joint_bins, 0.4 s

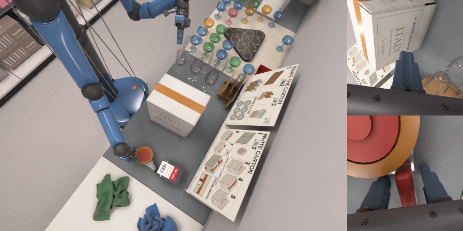R joints 50 19 53 4 -69 137, 384 -560 19, 8 -1 -100, -15 -99 0, 50. L joints 3 14 113 51 -109 16, 511 71 374, 13 -73 -67, 18 68 -71, 0. Torso joints 821. Base. Camera 588 -611 1105, -1 33 -94, 97 24 7

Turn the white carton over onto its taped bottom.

126 111 194 129 87 123 137 128 129 129 129 128 129 0 128 128 128 128
